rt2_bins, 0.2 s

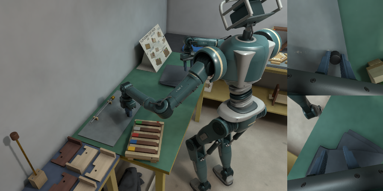R 428 8 141, -19 3 -98, 14 99 0, 40. L 335 559 26, 0 0 -100, -98 -18 0, 25. Base. Camera -663 980 989, 70 -38 -60, -50 -87 -3

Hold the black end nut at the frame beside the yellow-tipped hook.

0 128 128 128 128 128 128 161 128 128 143 128 128 128 254 128 128 128
